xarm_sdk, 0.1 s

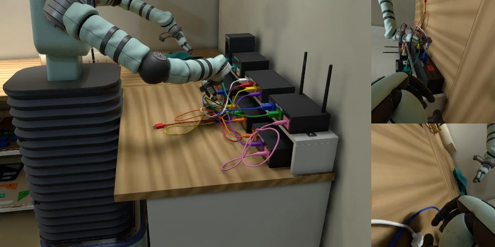R 527 -63 34, 25 18 -95, -29 95 10, 8, tips 14 25 90, 15 54 92, 5 37 62. L 509 347 118, 61 5 -79, -9 100 0, 8, tips 14 -25 90, 15 -54 92, 6 -37 62. Base. Camera 258 -1318 531, 12 90 -43, 99 -14 -2
right.set_servo_cartesian([527.1, -63.2, 34.4, 173.9, 16.9, -164.7])
right.set_gripper_position(87)
right.move_thumb(14.3, 24.6, 90.3)
right.move_index(14.6, 54.0, 91.9)
right.move_middle(5.4, 36.8, 62.1)
left.set_servo_cartesian([508.6, 347.1, 117.9, -179.9, 37.8, -174.7])
left.set_gripper_position(80)
left.move_thumb(14.4, -25.3, 90.4)
left.move_index(14.6, -54.1, 91.7)
left.move_middle(5.5, -36.8, 62.1)
base.move(0.0, 0.0, 0.0)

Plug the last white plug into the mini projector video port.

right.set_servo_cartesian([528.6, -63.3, 25.9, 173.9, 16.9, -164.7])
right.set_gripper_position(90)
right.move_index(14.5, 53.8, 91.9)
right.move_middle(5.4, 36.9, 62.3)
left.set_servo_cartesian([508.5, 347.2, 118.1, -180.0, 37.8, -174.8])
left.set_gripper_position(78)
left.move_thumb(14.3, -25.4, 90.4)
left.move_index(14.7, -54.3, 91.6)
left.move_middle(5.5, -36.8, 61.5)
